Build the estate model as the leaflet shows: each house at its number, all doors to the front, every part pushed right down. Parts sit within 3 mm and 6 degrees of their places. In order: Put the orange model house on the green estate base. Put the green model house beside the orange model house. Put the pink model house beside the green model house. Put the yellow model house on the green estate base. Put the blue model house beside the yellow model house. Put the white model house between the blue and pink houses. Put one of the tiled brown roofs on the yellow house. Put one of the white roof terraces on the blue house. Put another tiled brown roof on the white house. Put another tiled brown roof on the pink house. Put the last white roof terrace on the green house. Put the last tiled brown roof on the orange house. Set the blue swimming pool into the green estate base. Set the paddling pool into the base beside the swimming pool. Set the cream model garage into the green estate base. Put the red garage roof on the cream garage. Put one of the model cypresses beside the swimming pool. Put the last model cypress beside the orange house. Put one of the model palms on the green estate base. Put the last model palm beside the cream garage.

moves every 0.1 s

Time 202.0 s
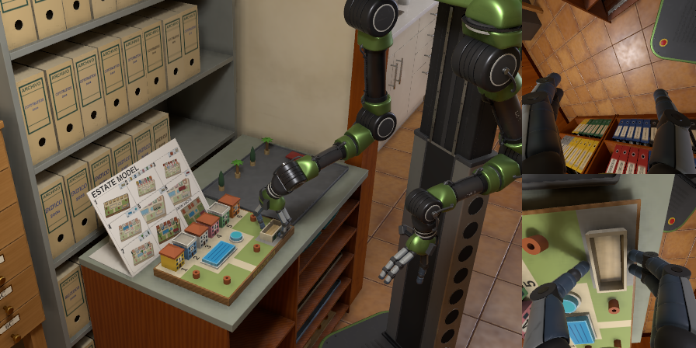C531 R512811683502600500587498451056t500463645i512536646m488536646e596729717 L602789595462590478579543544126t500575645i512426647m488426647e684714637

hold
R500499500
R501495500
R501488501i500501500
R501478502
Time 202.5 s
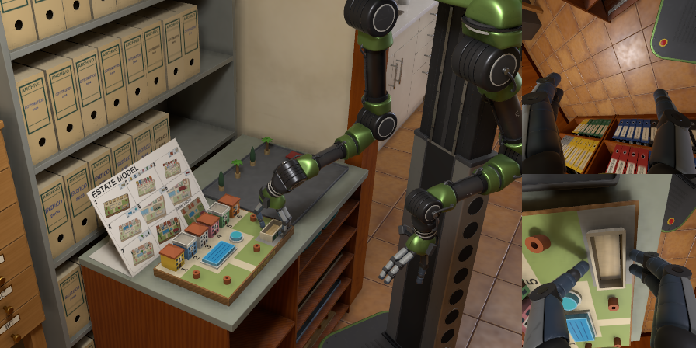C531 R512809683502600500587498451057t500463645i512536646m488537646e596729718 L602789595462590478579543544126t500575645i512426647m488426647e684714637

R499472506500502500500
R495477519500506500500
R490486536500511500500
R486495556500517500500
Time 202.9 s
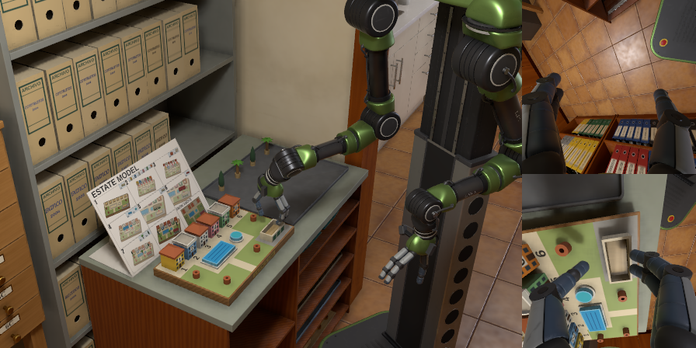C531 R510802691502600499583498444057t500463645i512537646m488537646e599728718 L602789595462590478579543544126t500575645i512426647m488426647e684714637

R485499570500522500500
R486500578500525500500
R489500581501526501500
R493500580502526501500
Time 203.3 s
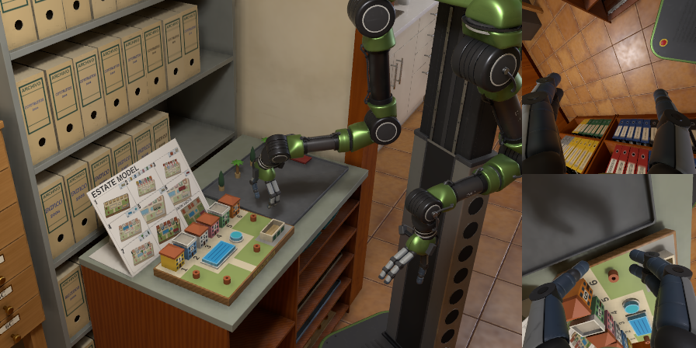C531 R505802716502600497564497423057t500462645i512537646m488537646e600729711 L602789595462590478579543544126t500575645i512426647m488426647e684714637

R497500579502526501500
R502500578502526500500
R506499578501527500500
R510500577501527500500
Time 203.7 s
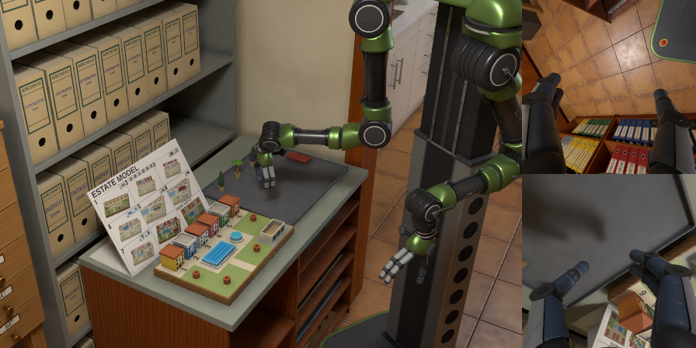C531 R505802743501600497537497407057t500462645i512537646m488537646e594730706 L602789595462590478579543544126t500575645i512426647m488426647e684714637

R513499576502526500500
R517500575502526500500
R521499574502526500500
R525500573502527499500
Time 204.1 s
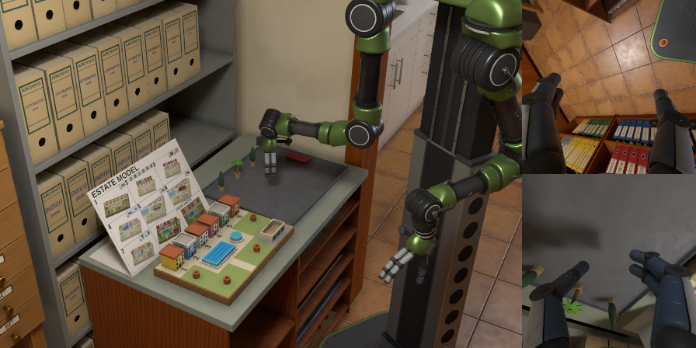C531 R510802768500600498507498400057t500462645i512537646m488537646e585730707 L602789595462590478579543544126t500575645i512426647m488426647e684714637

R529500572502526499500
R533499571501526499500
R537499570501526500500
R541499569501527500500
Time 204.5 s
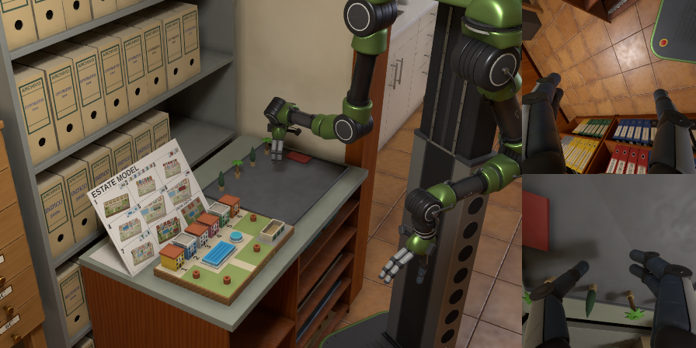C531 R521802792499600498477498403057t500462645i512537646m488537646e577730713 L602789595462590478579543544126t500575645i512426647m488426647e684714637

R545499568502526499500
R547499565502525499500
R546500559501523499500
R536501544501518499500
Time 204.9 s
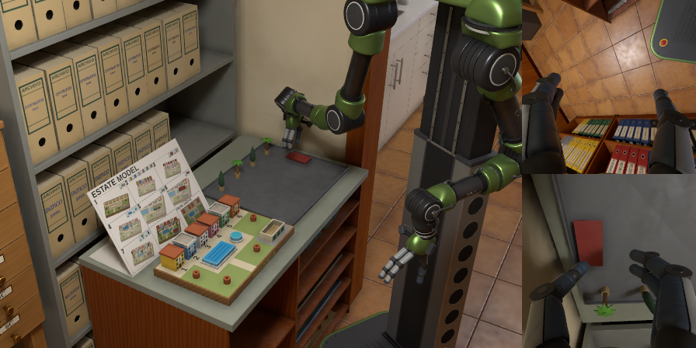C531 R534802812499600499453499412057t500462645i512537646m488537646e571729725 L602789595462590478579543544126t500575645i512426647m488426647e684714637

R525504528501512499500
R513514513
R505524505
R501526500
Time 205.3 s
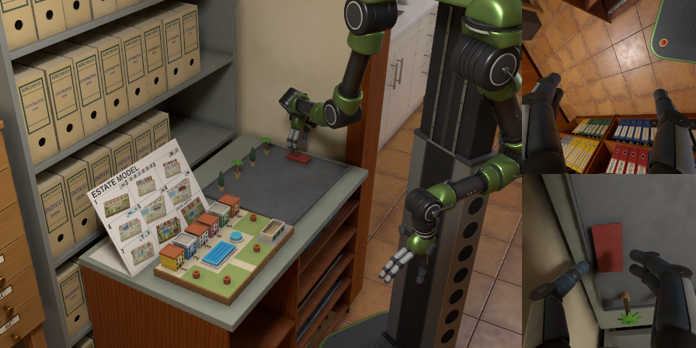C531 R541808819500600499444499417057t500462645i512537646m488537646e570727731 L602789595462590478579543544126t500575645i512426647m488426647e684714637

R500521499
R500512499
hold
hold
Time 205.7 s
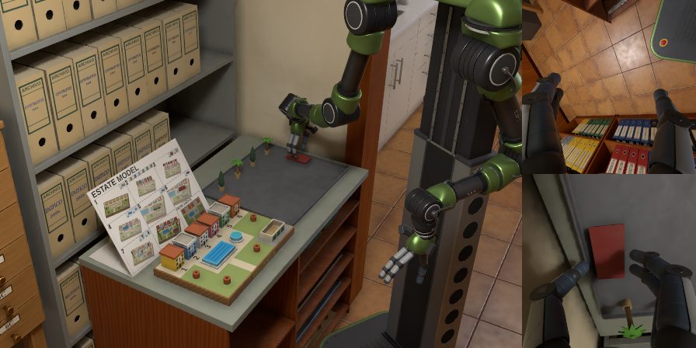C531 R541812819500600500444500417057t500462645i512537646m488537646e569726733 L602789595462590478579543544126t500575645i512426647m488426647e684714637

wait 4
R500499499
hold
hold
hold
R500500498
R500503498
R500506498
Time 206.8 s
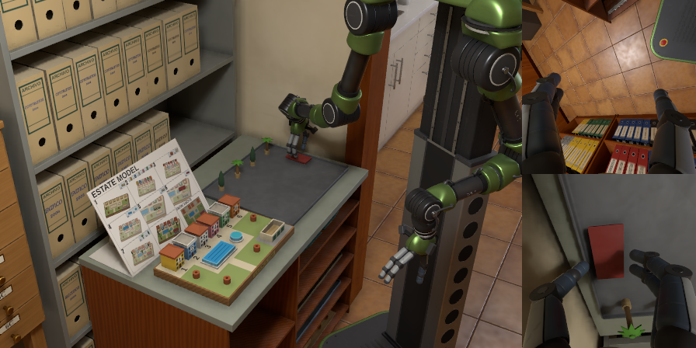C531 R540812819500600500444500417057t500462645i512537646m488537646e569726733 L602789595462590478579543544126t500575645i512426647m488426647e684714637

R500511499
R500513499
R501510499
R500505499
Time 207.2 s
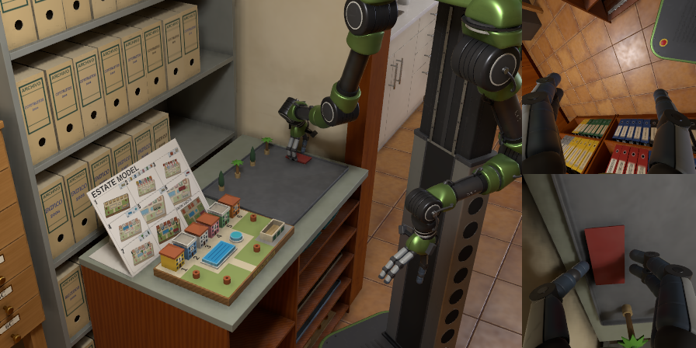C531 R540816819500600500444500417057t500462645i512537646m488537646e568726734 L602789595462590478579543544126t500575645i512426647m488426647e684714637

R499501498
R498500496500501500500
R497500494
R497500494
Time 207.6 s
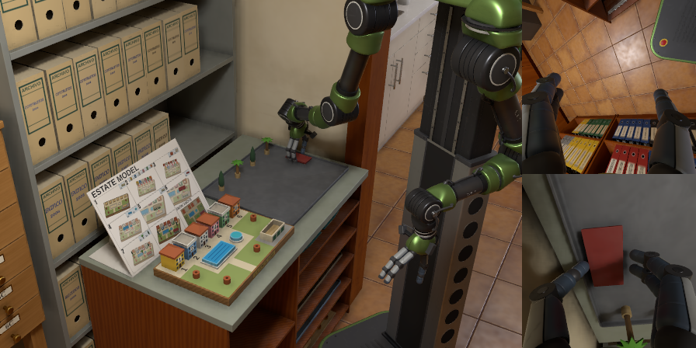C531 R540817818500600500443500418057t500462645i512537646m488537646e568726734 L602789595462590478579543544126t500575645i512426647m488426647e684714637

R498504495
R499508497
R500508498
hold
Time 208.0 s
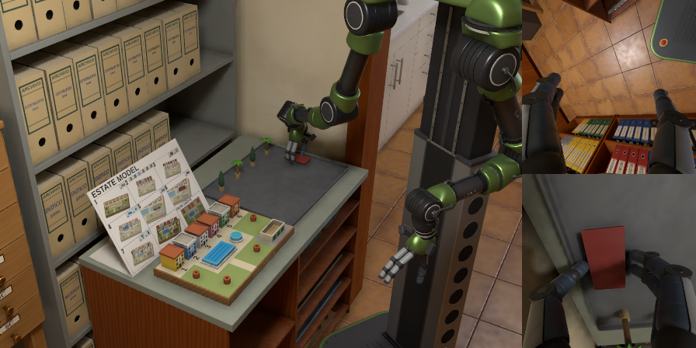C531 R539819817500600500443500418057t500462645i512537646m488537646e567726735 L602789595462590478579543544126t500575645i512426647m488426647e684714637

hold
hold
Rt500504500i500496500m500496500
Rt500505500i500495500m500495500
Rt500505500m500495500
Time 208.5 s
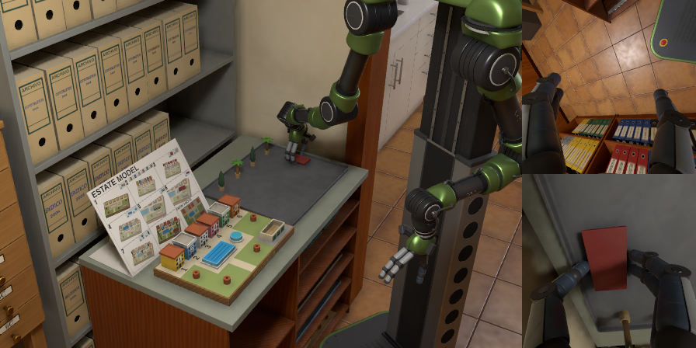C531 R539819817500600500443500418052t500465645i512534646m488534646e567726735 L602789595462590478579543544126t500575645i512426647m488426647e684714637

Rt500505500i500495500m500495500
Rt500501500i500500501m500499500
Rt500504499i500497500m500497499
Rt500509498i500493499m500493499
Rt500513497i500490498m500490498
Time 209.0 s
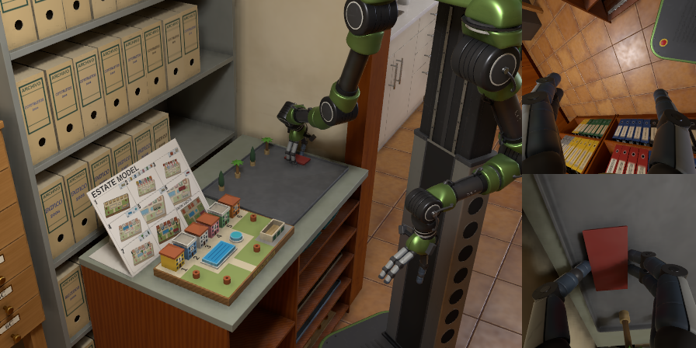C531 R539819817500600500443500418049t500467645i512533647m488533646e567726735 L602789595462590478579543544126t500575645i512426647m488426647e684714637

hold
Ri500490498m500490498
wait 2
R500494499
R498487496500498500500
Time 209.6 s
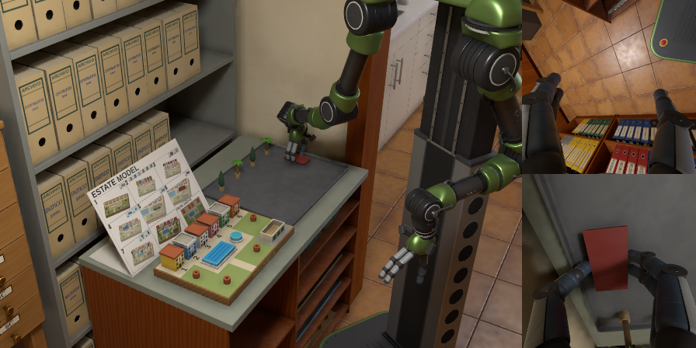C531 R539819817500600500443500418047t500468645i512532647m488532646e567726735 L602789595462590478579543544126t500575645i512426647m488426647e684714637

R492472483500493500500
R484457468500488500500
R476444448500481500500
R470437434500476500500
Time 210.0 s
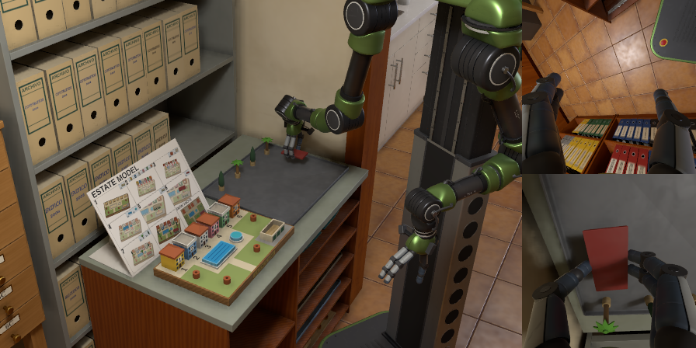C531 R535807808500600500453500412047t500468645i512532647m488532646e572729723 L602789595462590478579543544126t500575645i512426647m488426647e684714637

R468435425500473500500
R469435422500471501500
R472435421499471501500
R474436421499471500500
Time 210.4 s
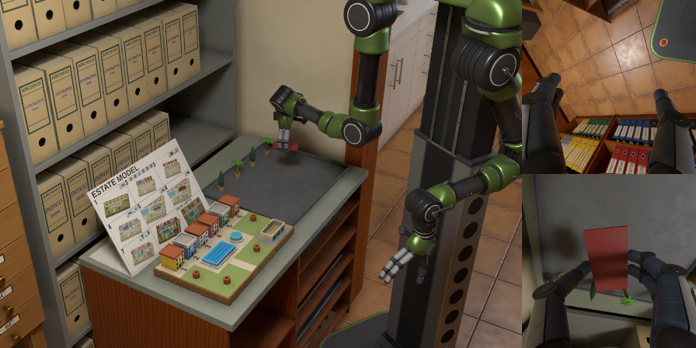C531 R524785782500600501484501401047t500468645i512532647m488532646e585730706 L602789595462590478579543544126t500575645i512426647m488426647e684714637

R476438421499471500500
R478443420499471500500
R481457419498471500500
R483472419498471500500
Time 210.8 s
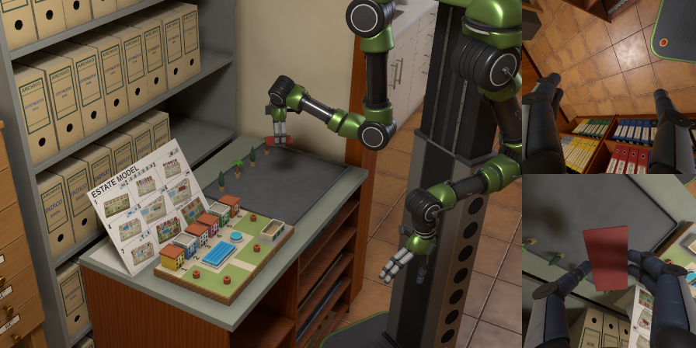C531 R517765756500600502518502402047t500468645i512532647m488532646e596729702 L602789595462590478579543544126t500575645i512426647m488426647e684714637

R486487418498471500500
R488495418498471500500
R490499418498471500500
R492503417499471500500
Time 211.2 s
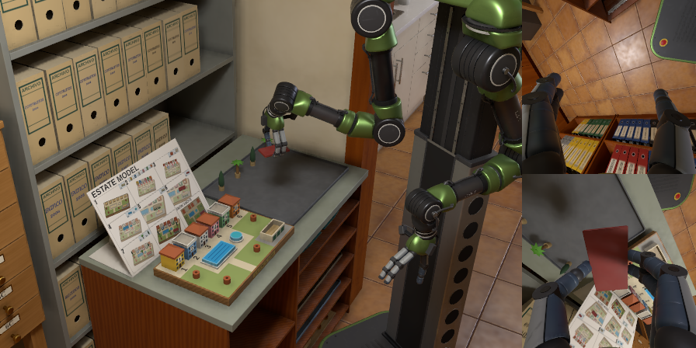C531 R513762728500600501550501413047t500468645i512532647m488532646e604728707 L602789595462590478579543544126t500575645i512426647m488426647e684714637

R495514417499471500500
R497528416499471500500
R500544418498472500500
R501555423498474500500
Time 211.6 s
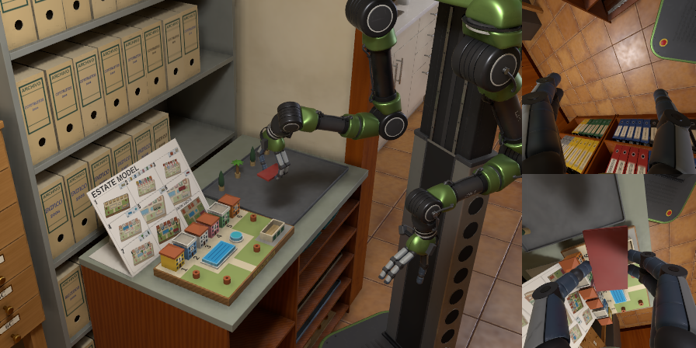C531 R511770700500600502575501434047t500468645i512532647m488532646e604727717 L602789595462590478579543544126t500575645i512426647m488426647e684714637

R502562441498480500500
R502564460498486500500
R502564479
R501559491
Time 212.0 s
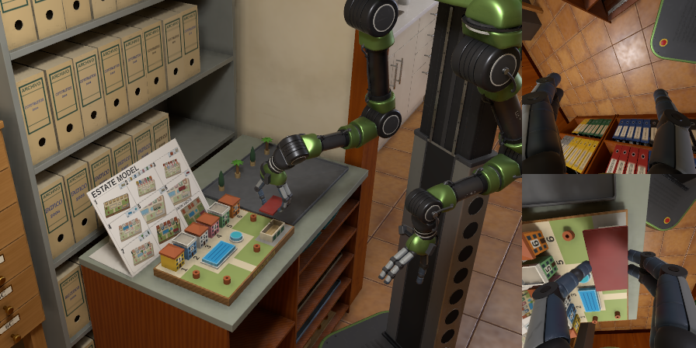C531 R512790684500600501587500450047t500468645i512532647m488532646e600728720 L602789595462590478579543544126t500575645i512426647m488426647e684714637

R501545498499499501500
R501530500
R501516500
R500509500
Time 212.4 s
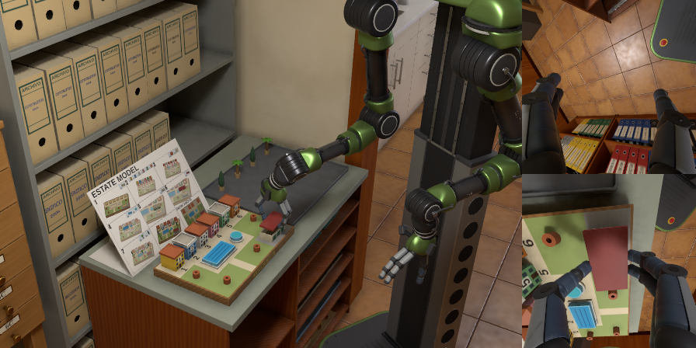C531 R512803683500600500587500451047t500468645i512532647m488532646e599728720 L602789595462590478579543544126t500575645i512426647m488426647e684714637

R500504500
R500502500
hold
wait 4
R500501501
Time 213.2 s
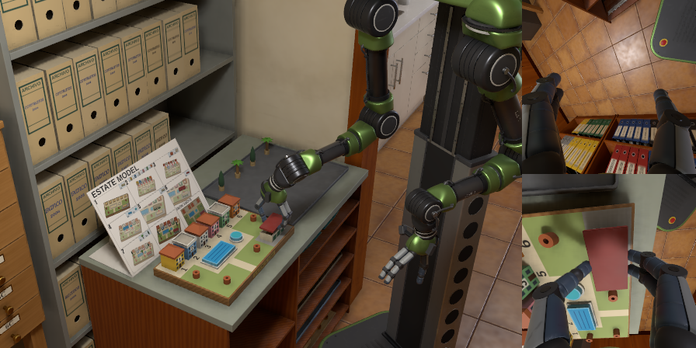C531 R512804683500600500587500451047t500468645i512532647m488532646e599728719 L602789595462590478579543544126t500575645i512426647m488426647e684714637

hold
hold
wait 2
R500500499500501499500
R500501498500501498500
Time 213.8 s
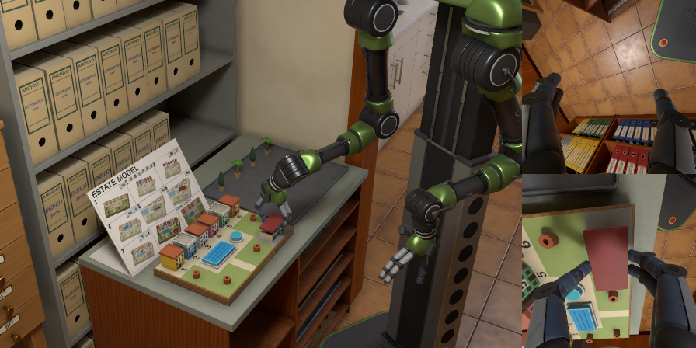C531 R512805683500600500587500451047t500468645i512532647m488532646e598728719 L602789595462590478579543544126t500575645i512426647m488426647e684714637

R499503498
R500505499
R500506499
R500506500
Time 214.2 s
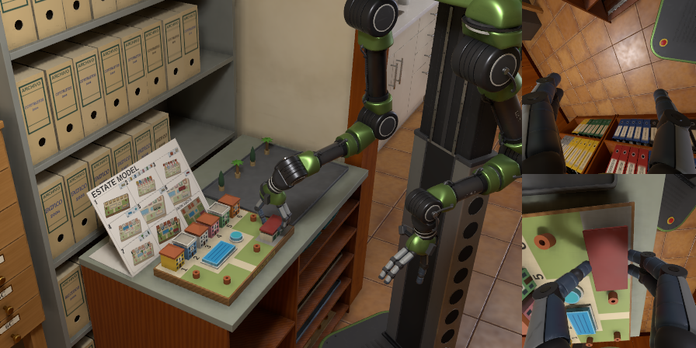C531 R512806683501600500587499450047t500468645i512532647m488532646e597729718 L602789595462590478579543544126t500575645i512426647m488426647e684714637

R500506500
R500506500
hold
R500502500
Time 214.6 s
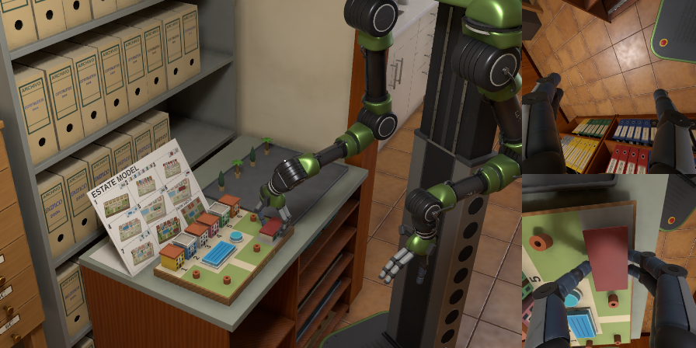C531 R512808683501600500587499450047t500468645i512532646m488532646e597729718 L602789595462590478579543544126t500575645i512426647m488426647e684714637

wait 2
Rt500506499i500495499m500495499
Rt500500501i500500501m500500501
Rt500498500i500502500m500502500
Rt500497500i500503500m500503500
Rt500497500i500504500m500504500
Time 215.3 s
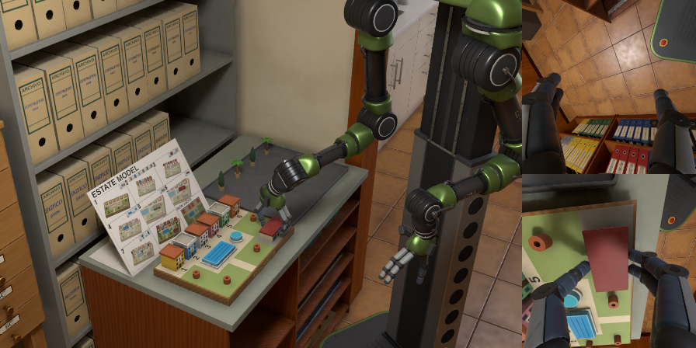C531 R512808683501600500587499450052t500465645i512534647m488535647e597729718 L602789595462590478579543544126t500575645i512426647m488426647e684714637

Rt500494500i500506500m500506500
hold
Rt500496500
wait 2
R500497500
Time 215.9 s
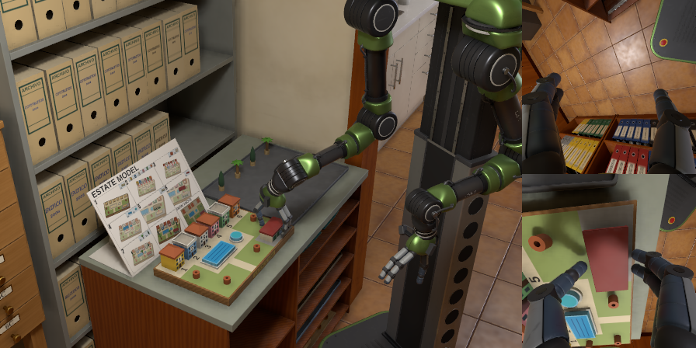C531 R512808683501600500587499450063t500460645i512540647m488540647e597729718 L602789595462590478579543544126t500575645i512426647m488426647e684714637

R501492500
R499481503500501500500
R496469508500503500500
R489467519500509500500t500508500i500492500m500492500
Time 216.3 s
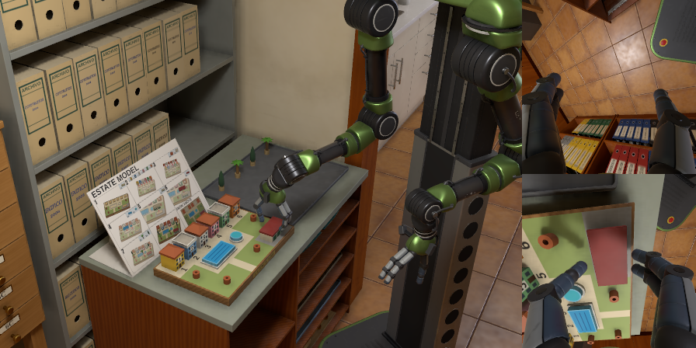C531 R512803684501600500586499449063t500460645i512540647m488540647e598729719 L602789595462590478579543544126t500575645i512426647m488426647e684714637

R480474535500515500500t500512500i500488500m500488500
R472485550500521500500t500512500i500488500m500488500
R466493559500525500500t500502500i500498500m500498500
R464497563500527500500t500506499i500495499m500495499
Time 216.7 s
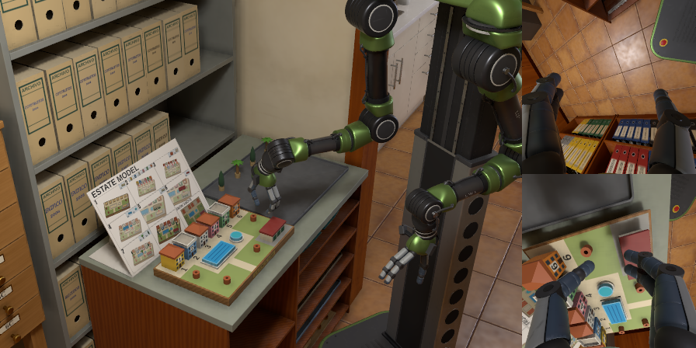C531 R503796698501600499573498432041t500471645i512529647m488529647e596729714 L602789595462590478579543544126t500575645i512426647m488426647e684714637

R463499565501528500500t500501500i500498500m500499500
R463500566501528500500t500506499i500494499m500495499
R463500566502528500500t500501500i500498500m500498500
R463500565502528501500t500503500i500497500m500497500
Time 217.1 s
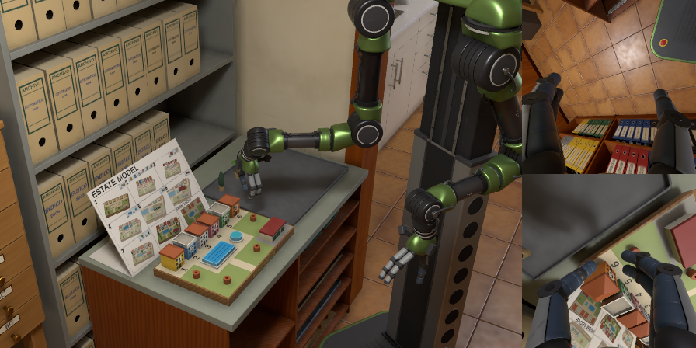C531 R490796719501600498548498412034t500474645i512525646m488526646e584731709 L602789595462590478579543544126t500575645i512426647m488426647e684714637

R463500565502528501500t500499501i500500501m500499501
R463500565501528500500
R463499566501528500500i500501500
R464499564501527500500
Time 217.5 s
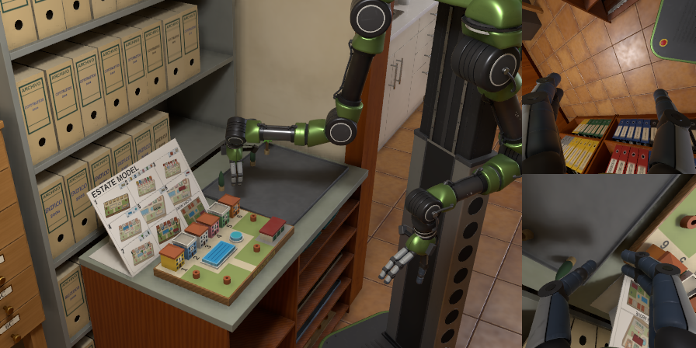C531 R477796741501600498516498401035t500474646i512525647m488525647e564729711 L602789595462590478579543544126t500575645i512426647m488426647e684714637

R465499562502526500500
R471498552502522500500
R480498537501516500500
R489498521501510501500
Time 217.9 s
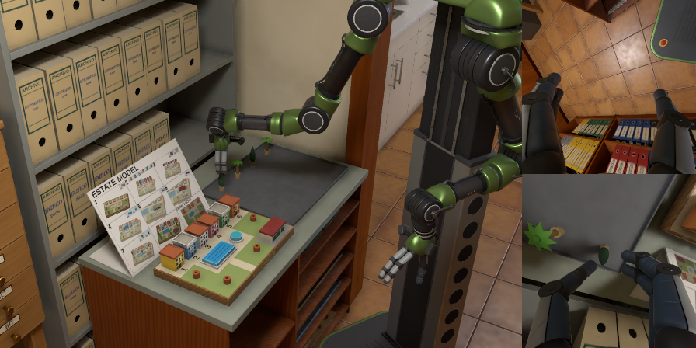C531 R466796760501600499490499401035t500474646i512526647m488525647e546723719 L602789595462590478579543544126t500575645i512426647m488426647e684714637

R496498509
R500499503
R501500500
R501502500
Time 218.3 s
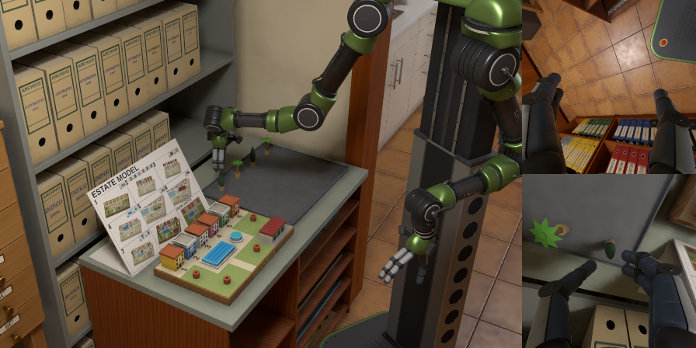C531 R465796762500600500485500401035t500474646i512526647m488525647e543722720 L602789595462590478579543544126t500575645i512426647m488426647e684714637

R500502500
hold
R501500499
hold
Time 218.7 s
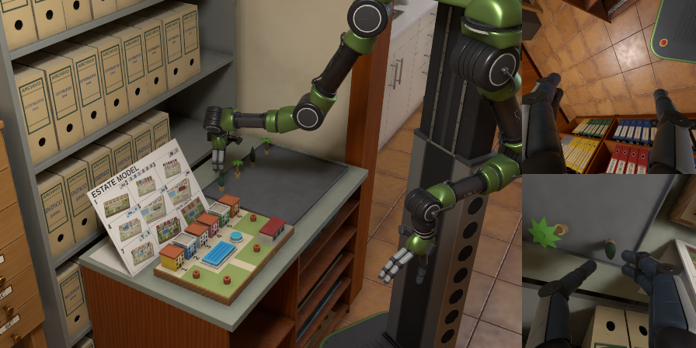C531 R465797762500600500485500401035t500474646i512526647m488525647e543721720 L602789595462590478579543544126t500575645i512426647m488426647e684714637

hold
hold
hold
R502499500
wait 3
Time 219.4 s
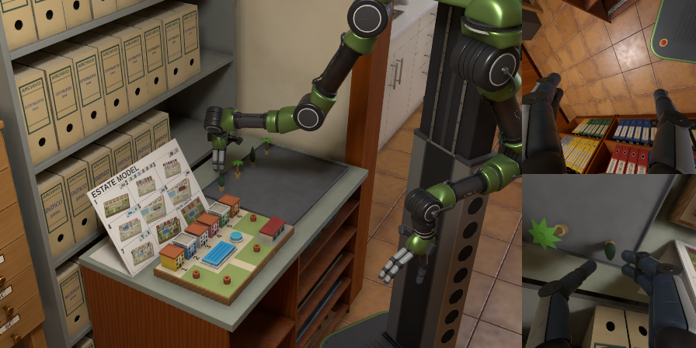C531 R465797762500600500485500401035t500474646i512526647m488525647e543722720 L602789595462590478579543544126t500575645i512426647m488426647e684714637

R501498499
R501500499
R500506499500499500500
R500515500
R500528500
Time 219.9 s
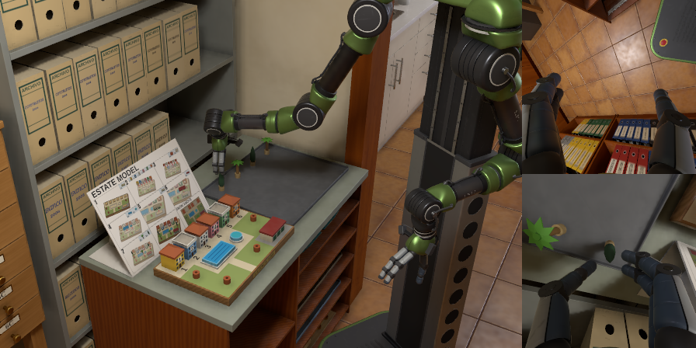C531 R465800762500600500486500401035t500474646i512526647m488525647e543721720 L602789595462590478579543544126t500575645i512426647m488426647e684714637

R501538500
R501536500500500500500
R501526499
R501513499
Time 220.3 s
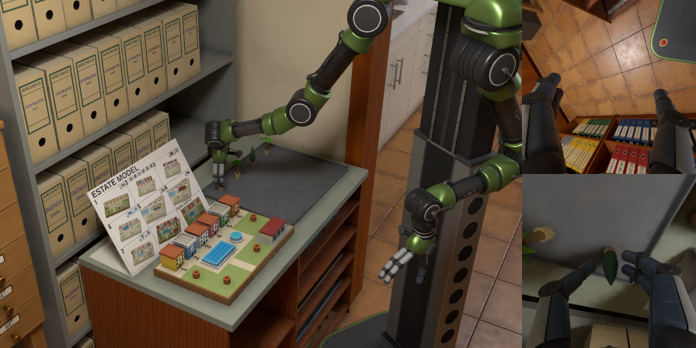C531 R465811762500600500486500401035t500474646i512526647m488525647e537718722 L602789595462590478579543544126t500575645i512426647m488426647e684714637

hold
hold
hold
Rt500505500i500496500m500495500
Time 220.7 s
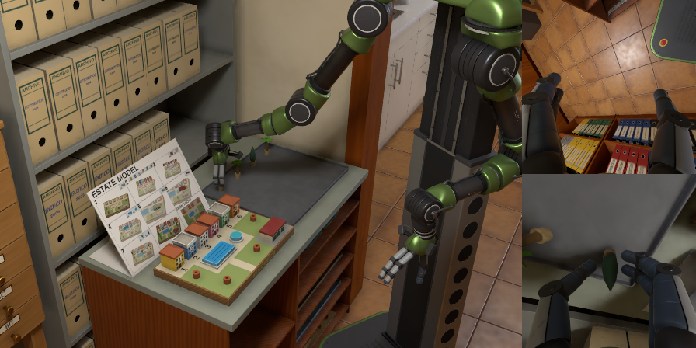C531 R465812762500600500486500401035t500474646i512526647m488525647e537718722 L602789595462590478579543544126t500575645i512426647m488426647e684714637

Rt500513500i500488500m500487500
Ri500488500
Rt500502499i500498499m500497499
R501499500t500505498i500496499m500495498
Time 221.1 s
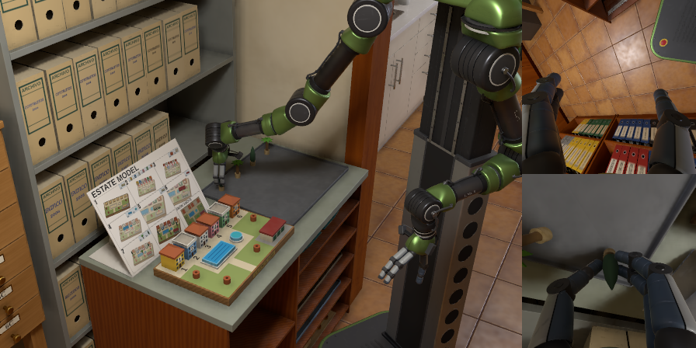C531 R465812762500600500486500401017t500483646i512517646m488516647e537718722 L602789595462590478579543544126t500575645i512426647m488426647e684714637

Rt500509496i500494498m500493497
Rt500512496i500491497m500491497
hold
Rt500509497
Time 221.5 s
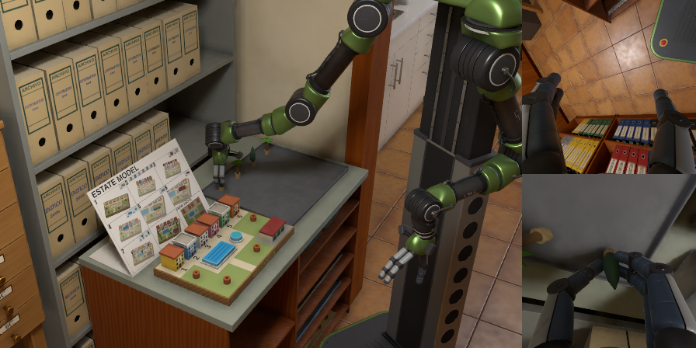C531 R465812762500600500486500401012t500486645i512516646m488514646e537718722 L602789595462590478579543544126t500575645i512426647m488426647e684714637

hold
hold
hold
R501494500
R501487499
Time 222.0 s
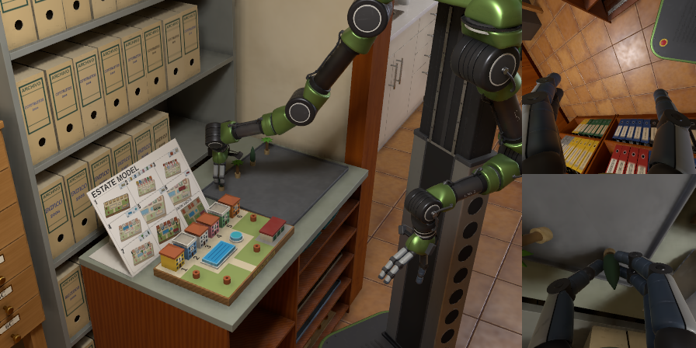C531 R465812762500600500486500401012t500485645i512516646m488514646e537718722 L602789595462590478579543544126t500575645i512426647m488426647e684714637

R500471494500498500500
R500456485500494500500
R498444467500486500500
R497440448500478500500
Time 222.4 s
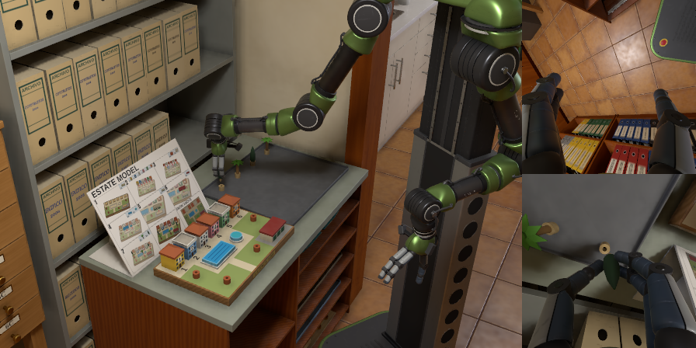C531 R464800758500600500493500400012t500485645i512516646m488514646e544722719 L602789595463590478579543544126t500575645i512426647m488426647e684714637

R495444433500472500500
R494453425500469500500
R494470423500468499500
R493484422499467499500
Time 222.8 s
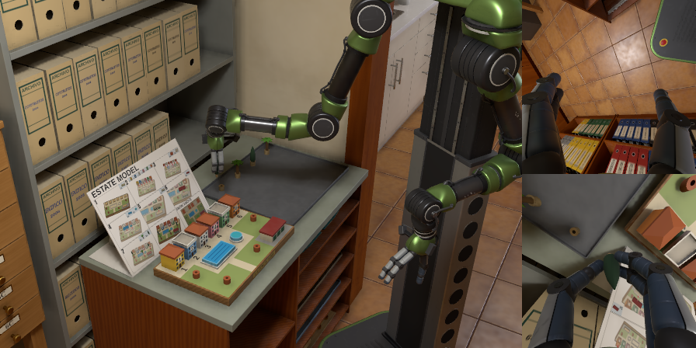C531 R462783734500600501526501404012t500485645i512516646m488514646e553726711 L602789595462590478579543544126t500575645i512426647m488426647e684714637

R493494422499467499500
R493498422499467500500
R494499423499467500500
R494500422499467500500
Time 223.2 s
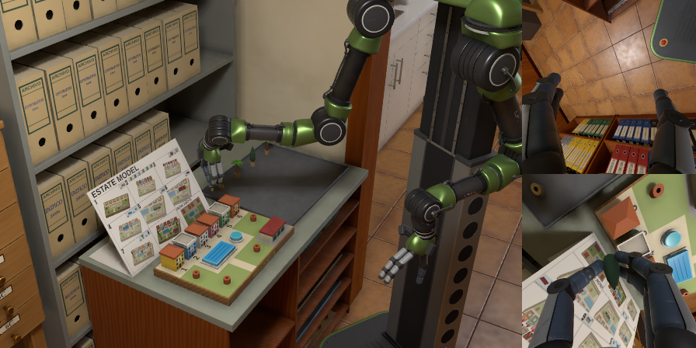C531 R460782708501600501561500421012t500485645i512516646m488514646e556727705 L602789595462590478579543544126t500575645i512426647m488426647e684714637

R493499423499467501500
R493499423499467501500
R493499423499468500500
R493500423499468500500
